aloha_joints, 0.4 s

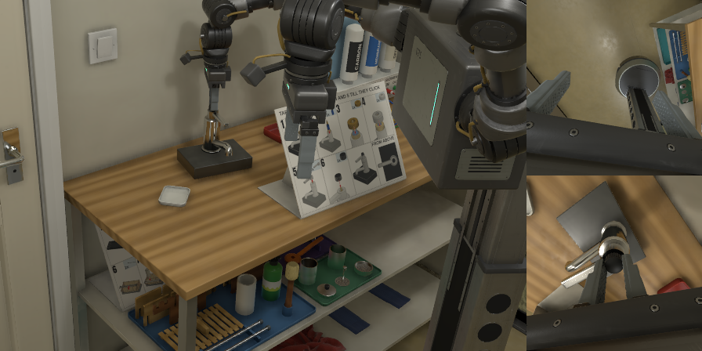R joints 96 56 -114 70 -74 9 101, 533 -554 1008, 0 0 -100, 6 -100 0, 22. L joints -26 147 34 90 -84 49 123, 481 411 1372, 0 0 -100, 0 -100 0, 110. Torso joints 856. Base. Camera 693 1382 1890, -14 -86 -50, -99 12 8
[-0.447, 2.559, 0.602, 1.562, -1.464, 0.854, 2.140, 1.00, 1.676, 0.978, -1.985, 1.227, -1.286, 0.161, 1.770, 0.20, 0.856, 0.000, 0.000, 0.000]

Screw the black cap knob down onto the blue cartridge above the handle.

[-0.451, 2.558, 0.604, 1.565, -1.460, 0.850, 2.146, 1.00, 1.648, 0.977, -1.949, 1.212, -1.295, 0.147, 2.647, 0.00, 0.857, 0.000, 0.000, 0.000]
